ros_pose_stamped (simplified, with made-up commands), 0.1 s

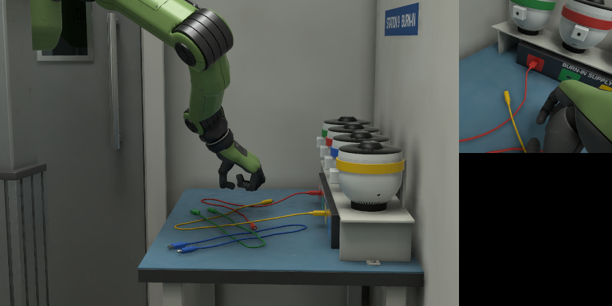R 282 -433 51, 27 21 -94, 35 -93 -11, 12, tips 17 28 107, 17 66 108, 6 43 74, -10 40 66. Base. Camera -1319 -907 406, 94 29 -16, 30 -96 -1
pose: {position: {x: 0.2816, y: -0.4328, z: 0.0510}, orientation: {x: -0.971, y: -0.165, z: -0.155, w: 0.082}}
gripper: {position: 0.0120}
thumb: {thumb_x: 0.0173, thumb_y: 0.0278, thumb_z: 0.1065}
index: {index_x: 0.0173, index_y: 0.0664, index_z: 0.1075}
middle: {middle_x: 0.0063, middle_y: 0.0432, middle_z: 0.0743}
ring: {ring_x: -0.0098, ring_y: 0.0399, ring_z: 0.0657}
base: {forward: 0.0000, left: 0.0000, turn_left: 0.000}

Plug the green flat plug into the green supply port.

pose: {position: {x: 0.2817, y: -0.4331, z: 0.0509}, orientation: {x: -0.970, y: -0.165, z: -0.157, w: 0.081}}
gripper: {position: 0.0119}
thumb: {thumb_x: 0.0172, thumb_y: 0.0279, thumb_z: 0.1065}
index: {index_x: 0.0170, index_y: 0.0661, index_z: 0.1074}
middle: {middle_x: 0.0062, middle_y: 0.0434, middle_z: 0.0742}
ring: {ring_x: -0.0098, ring_y: 0.0399, ring_z: 0.0658}
base: {forward: -0.0002, left: 0.0000, turn_left: -0.094}
